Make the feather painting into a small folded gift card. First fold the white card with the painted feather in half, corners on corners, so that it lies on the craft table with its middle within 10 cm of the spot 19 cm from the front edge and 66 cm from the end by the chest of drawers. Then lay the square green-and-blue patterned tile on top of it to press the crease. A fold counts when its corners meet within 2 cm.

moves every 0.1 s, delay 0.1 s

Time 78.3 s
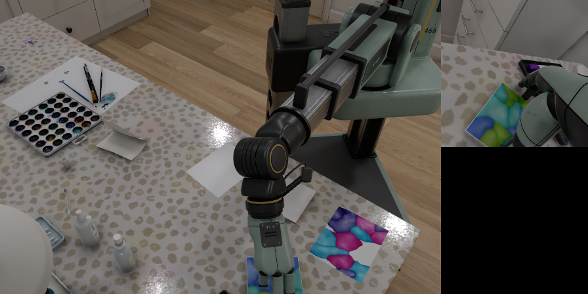C545 R521675339503600499510498401096t518496625i523620617m503607625r490540566e528627386

hold
hold
hold
R500503499
R500502499
R500501499
Rm500498501
hold
R500500499500500500500
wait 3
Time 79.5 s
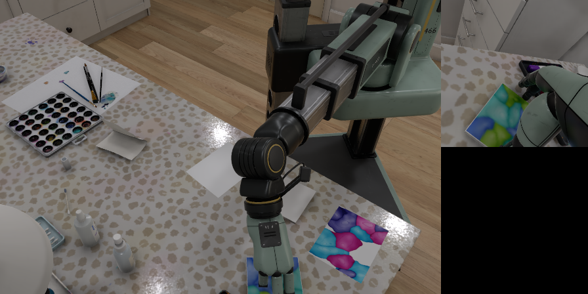C545 R521675339504600498510498401096t518496625i523620617m503607626r490540566e528627387

hold
R500499500
Rt500502500
R500497500
hold
R500496499
hold
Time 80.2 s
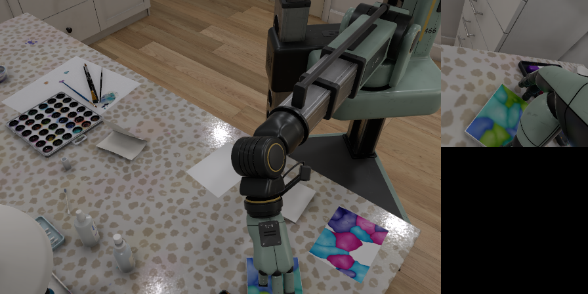C545 R521674339504600498510498401096t518497624i523620617m503606626r490540566e528626387

hold
R501499500
hold
hold
hold
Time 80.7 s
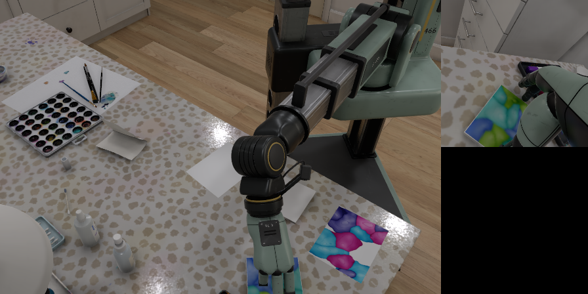C545 R521674339504600498510498401096t518497624i523620617m503605626r490540566e528626386

Rm501502499
Rt499501501
hold
Rm500502499
hold
Rm500501500
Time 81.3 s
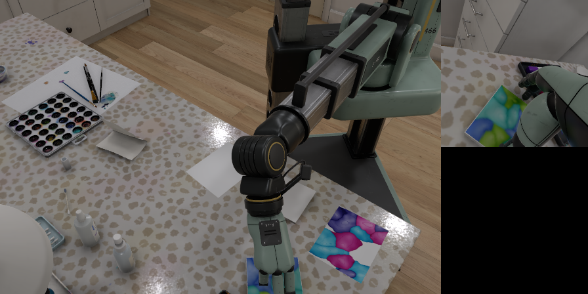C545 R521674339504600498510498401096t516498625i523620617m504608625r490540566e528626386

hold
Rt499501500
Rt498501500
hold
Rt498501500
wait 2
Rt499501501
Rt500502501
hold
Rt500496499
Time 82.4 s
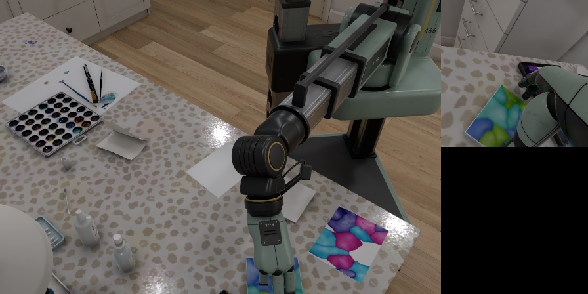C545 R521674339504600498510498401096t515498626i523620617m504608625r490540566e528626386

Rt499491498
Rt499488497
Rt500492498
Rt501498499
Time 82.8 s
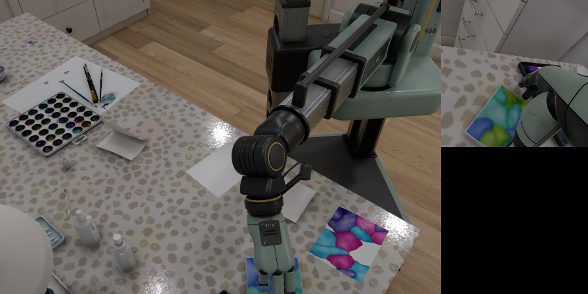C545 R521674339504600498510498401096t515488623i523620617m504608625r490540566e528626386

Rt501502501
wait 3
R500499498
R501500497500501501500
R501501496
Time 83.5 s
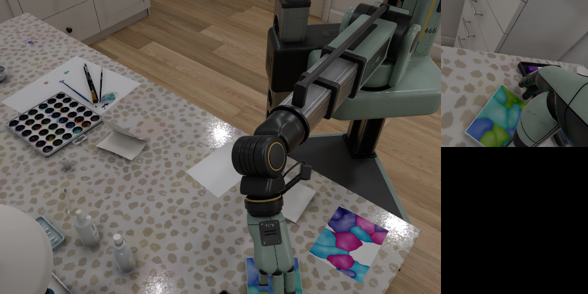C545 R521674338504600498510498401096t516490624i523620617m504608625r490540566e528626386

R501502498
R500503499
R500504499
R500505499
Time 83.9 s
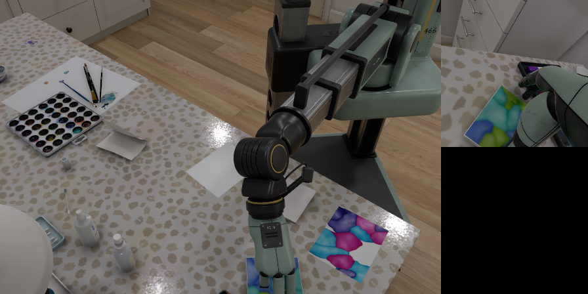C545 R521675338503600498509498400096t516490624i523620617m504608625r490540566e528626386

R500505499
R500503500
R500499500
Rm500499500
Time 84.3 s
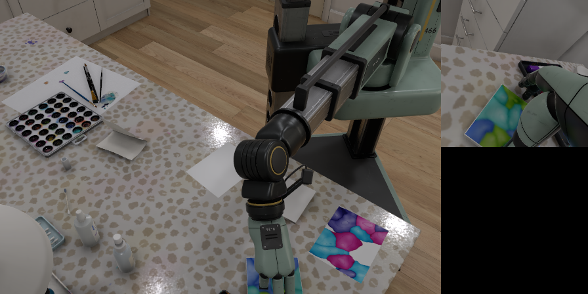C545 R521675338503600498509498400096t516490624i523620617m504608625r490540566e528627386

Rt500498499
hold
Rt499498499
Rt499500500m500501500
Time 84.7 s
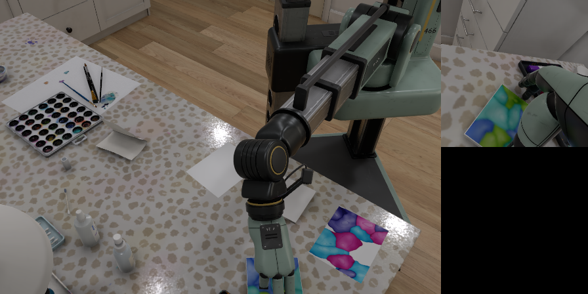C545 R521675338503600498509498400096t515488623i523620617m504608625r490540566e528627386

Rt501508501m500492501
Rt502509501
Rt502508501m500492501
Rt502512501m500492501
Rt503515501
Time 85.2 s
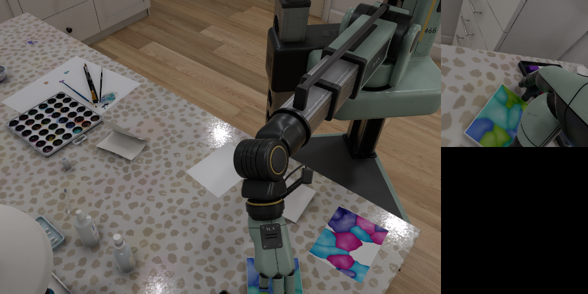C545 R521675338503600498509498400096t517494624i523620617m504604626r490540566e528627386

Rt503518501
Rt502519501
Rt500516501
Rt499511501
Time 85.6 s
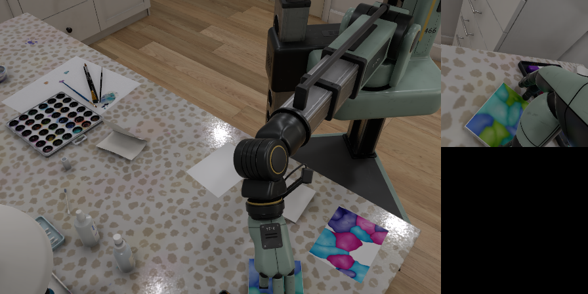C545 R521675338503600498509498400096t521500624i523620617m504607625r490540566e528627386

hold
hold
R500502499
hold
R500503499
R500503499501500500500
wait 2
R500503500501500500500
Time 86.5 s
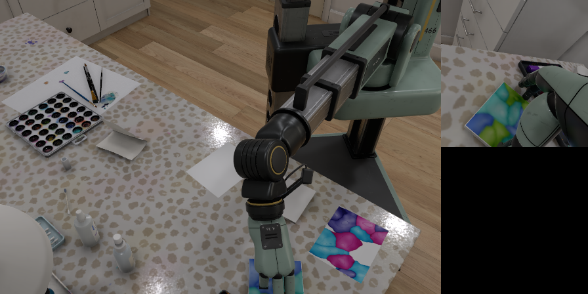C545 R521675338503600499509499400096t521499624i523620617m504607625r490540566e528627386

hold
hold
R500503499
hold
hold
R500501499
R500502499
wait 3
R500501499
hold
R500500500
R500500500
R500499500
R500498499
R500498499
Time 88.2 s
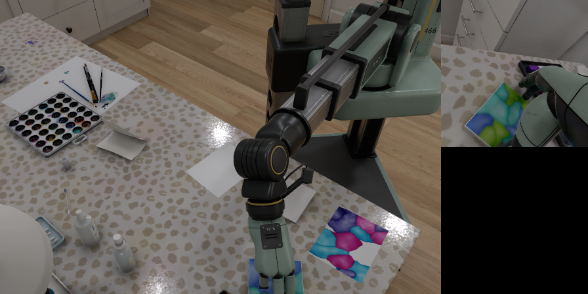C545 R521675338503600499509499400096t520500624i523620617m504607625r490540566e528626385

R500497499
Rt498500500
Rt499499500
R500500500
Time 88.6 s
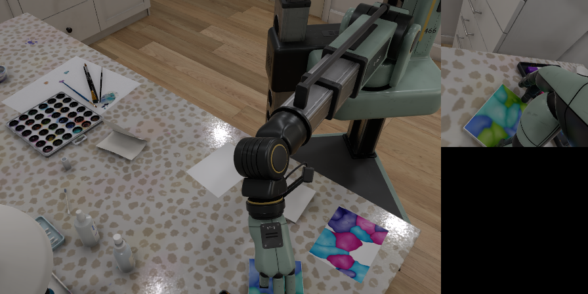C545 R521674337503600499509499400091t519504625i523620617m504600626r490540566e528625385

Rt499499500
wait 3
R500501502t499494499
R500501505
R500501508
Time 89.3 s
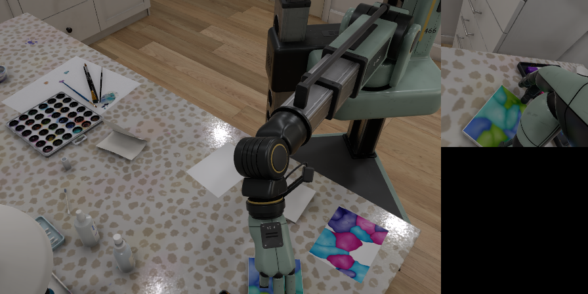C545 R521674338503600499509499400094t518501625i523620617m504599626r490540566e528625386

R501500509t498498499
R501500510t499501500
R501500509t500502500
Rt501502501m500496500
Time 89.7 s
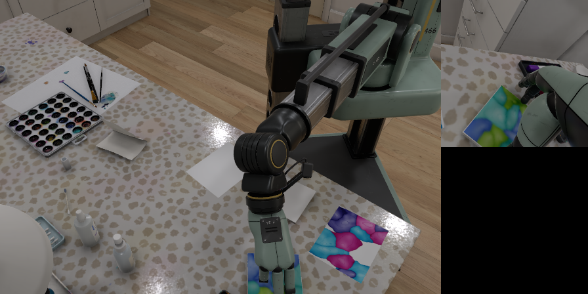C545 R522674341503600499509499400096t517498624i523620617m504598626r490540566e529625389

Rm500495500
R500500501m500495500
R500500500500500500500t500499500
Ri499498501m500496500
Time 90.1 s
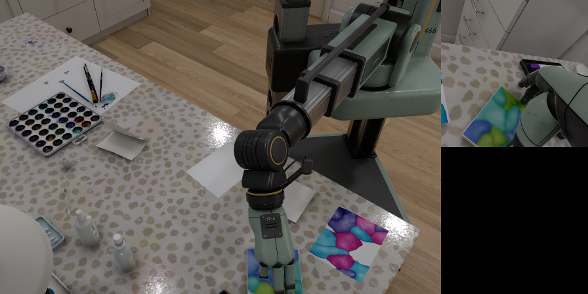C545 R522674342503600499509499400095t518499624i523620617m504596626r490540566e529625390

R500500499i497495503m500480496
Rt499496500i495490505m501460480
Rt498493499i494488505m502452456
Ri496490504m502468454
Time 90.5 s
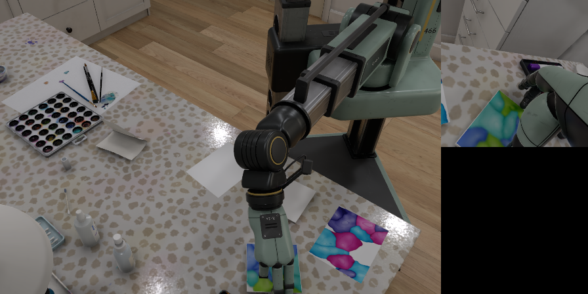C545 R522674342503600499509499400079t517494624i519613621m505564614r490540566e529625389

hold
Rt499497500
hold
Rm500500499
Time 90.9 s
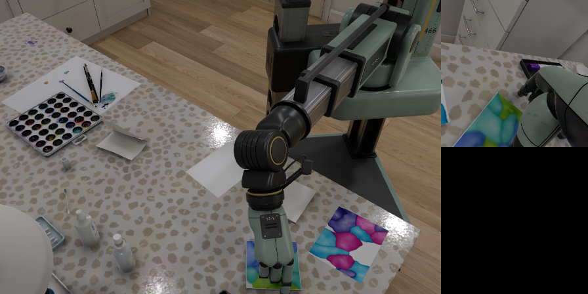C545 R522674342503600499509499400072t515488623i516605624m506544575r490540566e529625389

hold
R500498500
R500496501500501501500
R500495503500505503500
R499497506500510506500
R499499508500511508500
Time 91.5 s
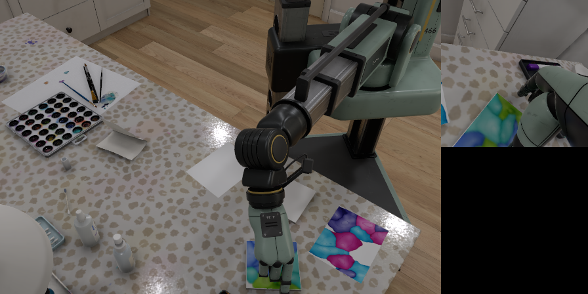C545 R521673343501600499506499400072t515488623i516605624m506544574r490540566e531624391

R499500508500511507500
R499500505500507505500
hold
hold
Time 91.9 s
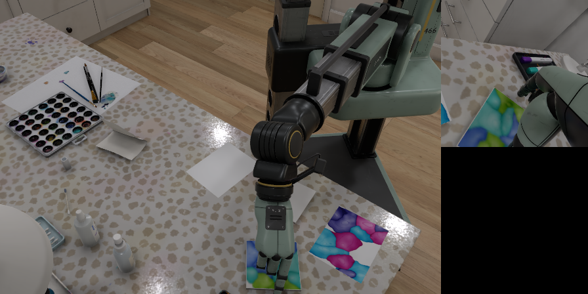C545 R521673345494600499495499400072t515488623i516605624m506544574r490540566e536624393

hold
hold
R500502500499500500500
R499504500499501500500
R499506500
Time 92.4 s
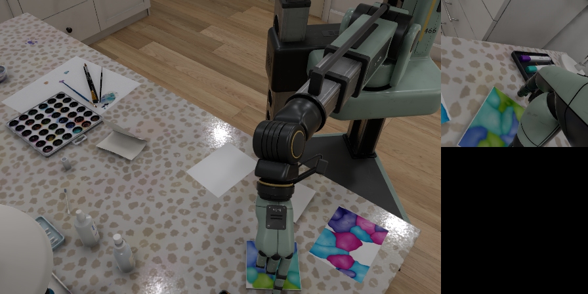C545 R521673345493600499495498400072t515488623i516605624m506544574r490540566e536625394

R500506500
R500506500
R500506500
R500507499
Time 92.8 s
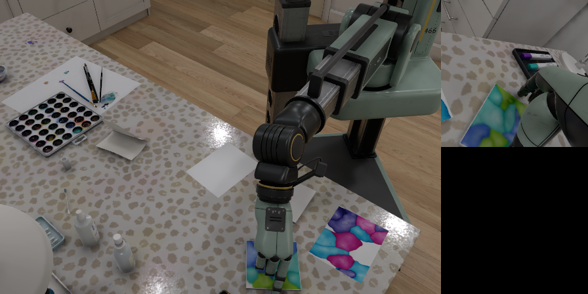C545 R520676345493600499494498400072t515487623i516605624m506544574r490540566e536627394

R500507499
R500500500
R500499500
hold
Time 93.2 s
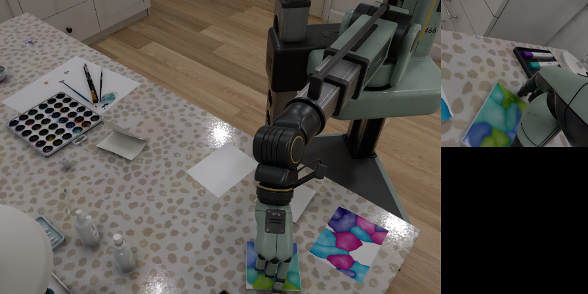C545 R521676345493600499494499400073t515487623i516606624m506544574r490540566e536627394

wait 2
Rt501502500
Rt501506502
Rt500510502i499496501
Rt500511502i499493502
Rt500504501i500491501
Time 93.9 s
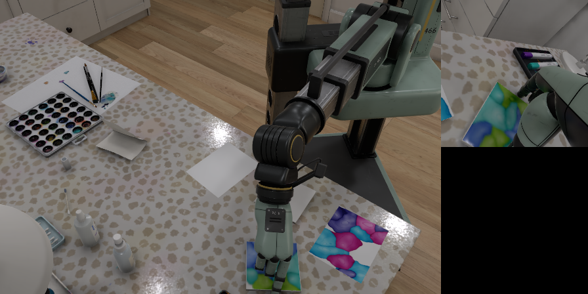C545 R521676345493600499494499400067t515491623i515603625m506544574r490540566e536627394

Rt500506502i500494502
R500501499t500507502i500494502m500500497r500501498
Ri500496501r500500497
R500502499t501508502m500500497
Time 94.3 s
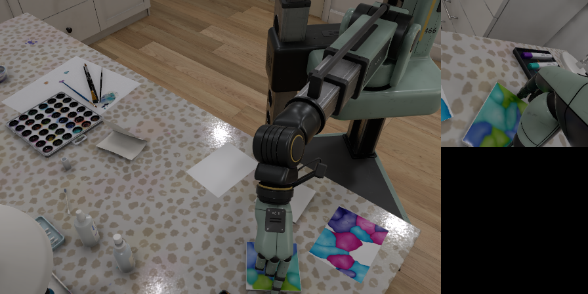C545 R521675345493600499494498400067t514490624i515601625m506544572r490541564e536627394

Rm500500497r500500497
hold
R500501500
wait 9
R500500499
hold
hold
R500500500
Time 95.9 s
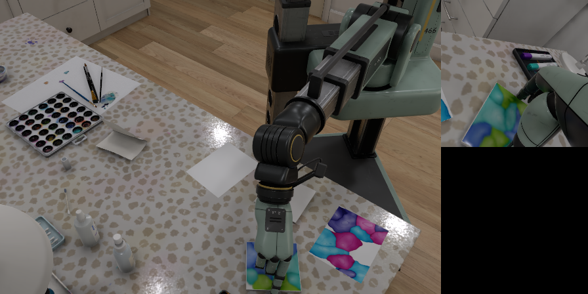C545 R521675345493600498494498400067t515490624i515600625m506544569r490541561e536627394

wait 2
R500499499
hold
R500498500
R500497500
R500496500
R500496500501500501500
hold
